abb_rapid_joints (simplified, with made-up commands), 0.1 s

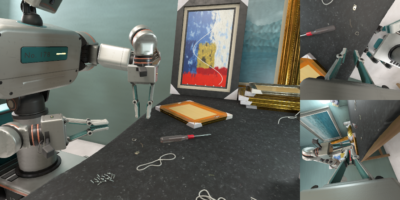R joints 3 40 -30 141 -163 21 -90, 466 -67 866, 66 75 -2, 0 -2 -100, 5. L joints 94 17 -70 97 136 -139 52, 554 64 879, -1 0 -100, -98 -20 1, 28. Torso joints 178. Camera 844 -580 1123, -36 89 -26, 93 38 1
T_ROB_R: MoveAbsJ [3.4,39.9,-30.2,141.2,-163.3,20.7,-89.7], v10, fine, tool0;
T_ROB_R: g_MoveTo 5.3;
T_ROB_L: MoveAbsJ [94.4,17.4,-69.9,97.2,135.9,-138.6,51.8], v10, fine, tool0;
T_ROB_L: g_MoveTo 27.7;
Set_torso [178.3];

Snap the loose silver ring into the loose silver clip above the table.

T_ROB_R: MoveAbsJ [-14.6,19.8,-24.3,141.2,-166.2,20.5,-108.7], v1000, fine, tool0;
T_ROB_R: g_MoveTo 7.7;
T_ROB_L: MoveAbsJ [89.2,12.0,-68.0,94.2,130.4,-140.1,44.9], v300, fine, tool0;
